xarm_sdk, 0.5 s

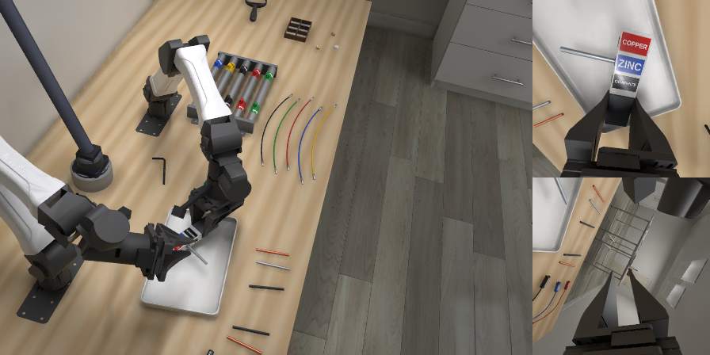R 342 -251 991, 86 40 -33, 3 60 80, 24. L 318 -96 846, -2 -14 -99, -86 50 -6, 36. Camera 548 -837 1864, -9 68 -73, 96 25 11
right.set_servo_cartesian([342.0, -250.9, 991.4, 112.2, 29.9, 126.3])
right.set_gripper_position(268)
left.set_servo_cartesian([318.3, -95.8, 846.1, -176.7, -7.7, -120.8])
left.set_gripper_position(404)

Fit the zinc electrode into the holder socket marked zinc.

right.set_servo_cartesian([357.1, -282.7, 1005.0, 107.5, 31.0, 124.8])
left.set_servo_cartesian([321.1, -104.4, 819.3, -178.4, -9.6, -118.9])
left.set_gripper_position(289)
